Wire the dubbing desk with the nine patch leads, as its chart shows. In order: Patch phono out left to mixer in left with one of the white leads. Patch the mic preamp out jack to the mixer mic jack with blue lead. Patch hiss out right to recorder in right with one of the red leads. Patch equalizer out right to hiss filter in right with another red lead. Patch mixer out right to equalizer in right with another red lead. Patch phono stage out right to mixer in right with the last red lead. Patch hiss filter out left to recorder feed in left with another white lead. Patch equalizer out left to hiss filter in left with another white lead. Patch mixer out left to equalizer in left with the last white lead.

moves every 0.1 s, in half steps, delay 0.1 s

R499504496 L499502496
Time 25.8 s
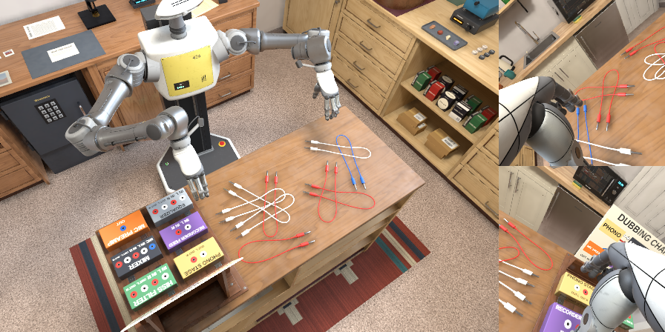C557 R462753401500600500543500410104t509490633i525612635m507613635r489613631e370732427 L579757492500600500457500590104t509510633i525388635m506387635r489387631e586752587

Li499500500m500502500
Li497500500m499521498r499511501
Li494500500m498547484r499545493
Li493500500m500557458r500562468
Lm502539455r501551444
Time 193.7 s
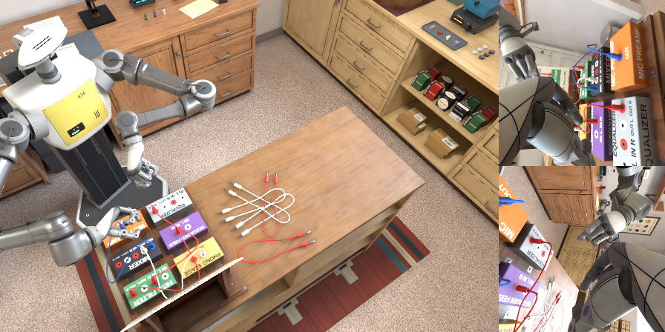C557 R418761366581557513485500599012t516531623i518571624m506547580r489544571e302744342 L418776418554582481526506596013t516470623i518429624m507453580r489457571e462758509

R514496552500494500500 L539498529513512536500
R512498553500494500500 L542504526513512536500
R513496550500494500500 L544506526513510534500
R513498548500494500500 L545510523515510533500
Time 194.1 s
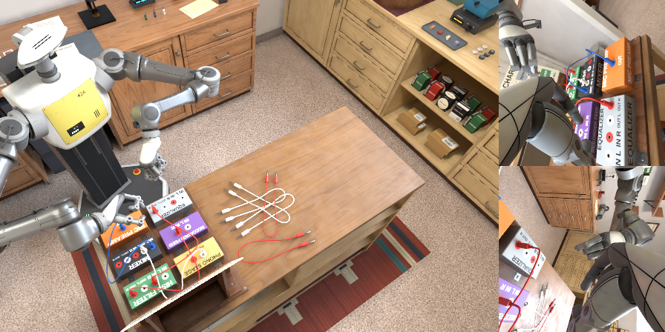C557 R420759377581557515481500598012t516531623i518571624m506547580r489544571e304744342 L425777424531594486533504594013t516470623i518429624m507453580r489457571e465755525

R513498548500494500500 L547512523515512533500
R512498546502494499500 L551516520515512535500
R512496546502496499500e502484499 L551518520515510535500
R512496545499496498500 L552520518517510535500
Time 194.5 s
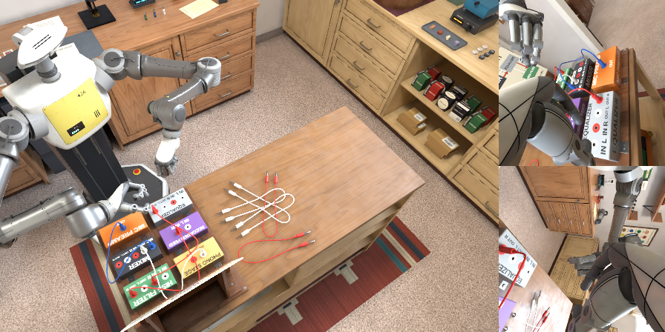C557 R422758387580557519478499597012t516531623i518571624m506547580r489544571e308743342 L433779429507600494540502592013t516470623i518429624m507453580r489457571e465752534

R511498543499494498500 L554524517519512532500
R511500541502494499500 L553526515519512532500
R510498539502494499500 L555528513519512532500
R510498539500494500500 L555528513519512532500
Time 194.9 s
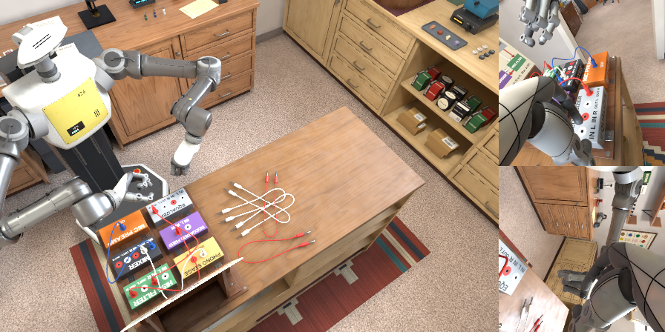C557 R424757396580556522474500597012t516531623i518571624m506547580r489544571e312743343 L443784433483598508547501588013t516470623i518429624m507453580r489457571e465753533

R511498536500494500500 L555528513518512530500
R509498533e506486500 L552528511520512530500
R506500523500496500500e502484499 L552530509522512529500
R504502514 L552528509522512529500
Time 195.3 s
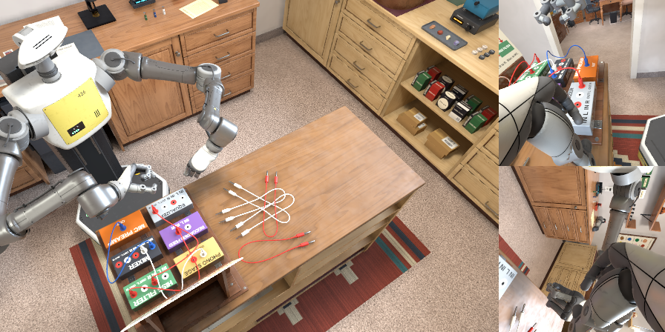C557 R425756403579557524471500596012t516531623i518571624m506547580r489544571e315742343 L452789436463590523555501584013t516470623i518429624m507453580r489457571e465757524

L548524508522512527500
L541522508522512527500
R503502497 L533516506518510522500
L522508505514508515500
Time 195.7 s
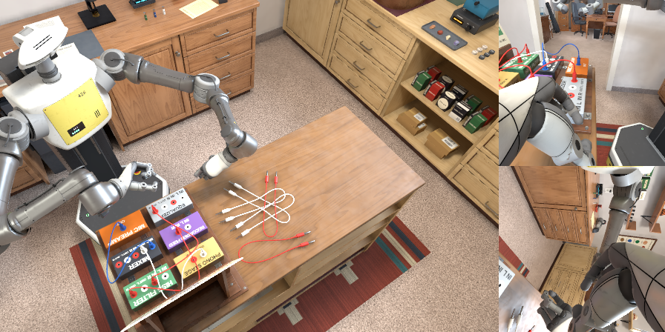C557 R425756404579556524470500596012t516531623i518571624m506547580r489544571e316742343 L460792439449577538561501579013t516470623i518429624m507453580r489457571e462758511

hold
R502502499 L506504498
hold
hold
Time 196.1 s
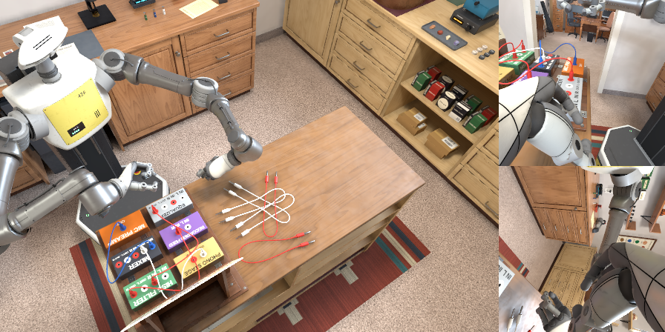C557 R425756404579556524470500596012t516531623i518571624m506547580r489544571e316742343 L461792440448574541562500578013t516470623i518429624m507453580r489457571e462758508

hold
hold
L505504497
R501502498
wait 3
B500501499
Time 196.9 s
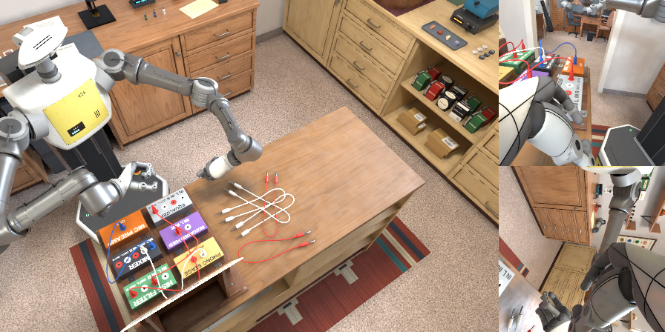C557 R425756404579556524470500596012t516531623i518571624m506547580r489544571e316742343 L461792439448575542562500578013t516470623i518429624m507453580r489457571e462758508

B500506496
B500512492
L506504498 B501519488
B501525483
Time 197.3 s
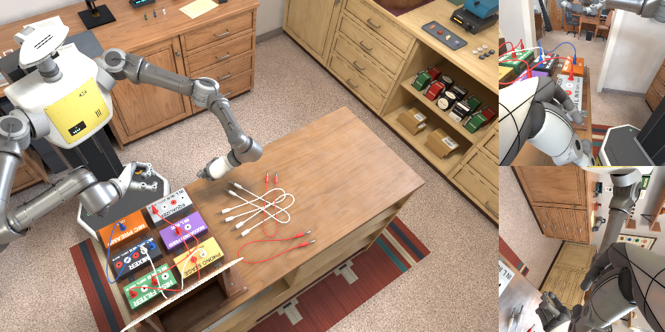C557 R425756405579556523472500596012t516531623i518571624m506547580r489544571e315742347 L462792439449575543564500577013t516470623i518429624m507453580r489457571e465758508

B502532479
B502538475
B503544471
B503548467
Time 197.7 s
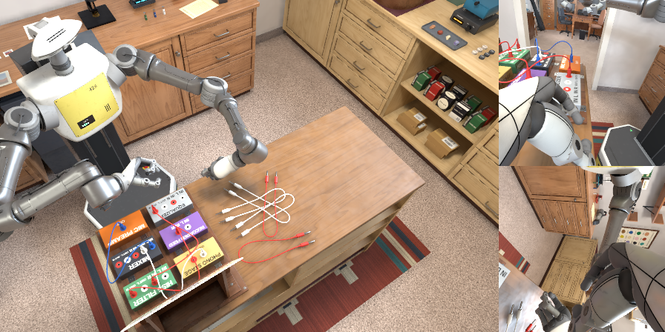C557 R429756409581556517479500598012t516531623i518571624m506547580r489544571e315742358 L467792441452575546569500572013t516470623i518429624m507453580r489457571e475758509

B503553464
B504558461
B505563458
B505567456
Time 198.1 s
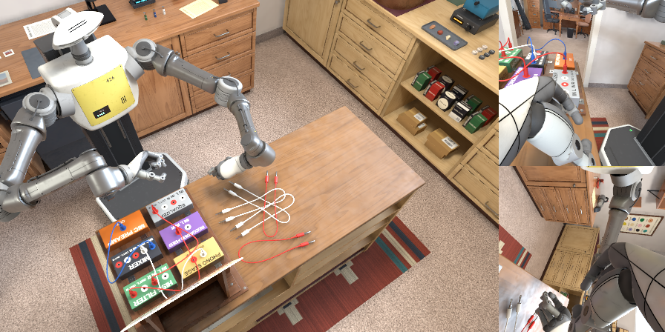C557 R434756414582556508490500599012t516531623i518571624m506547580r489544571e315742377 L476792442457575551577500564013t516470623i518429624m507453580r489457571e491758509

B505570454
B505572452
B506574450
B506576449
